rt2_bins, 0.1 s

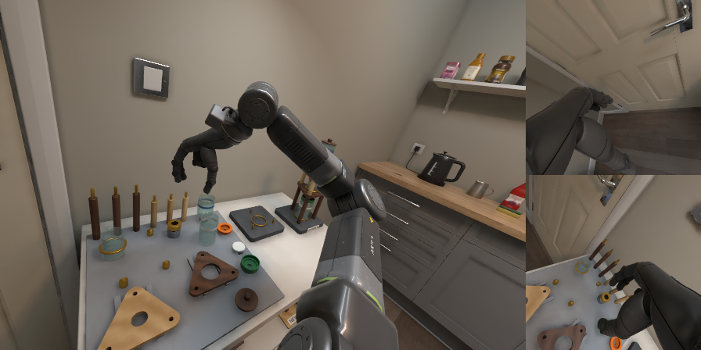R 415 -424 276, 0 1 -100, 100 0 0, 58, tips 15 13 125, 23 86 126, 6 86 125, -10 40 65, -21 39 59. L 568 79 383, 0 0 -100, -100 0 0, 96, tips 15 12 123, 21 -106 124, 4 -106 125, -13 -107 122, -28 -104 102. Base. Head -68 17. Camera 163 -89 494, 27 -89 -38, -90 -37 24

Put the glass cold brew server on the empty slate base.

0 129 122 121 128 128 128 68 128 128 128 128 128 128 128 128 128 128 128 128 127 128 128 128 128 128 128 128 128 0 128 128 128 128 128 128 128 128 128 128 128 128 128 128 128 128 128 128 128 128
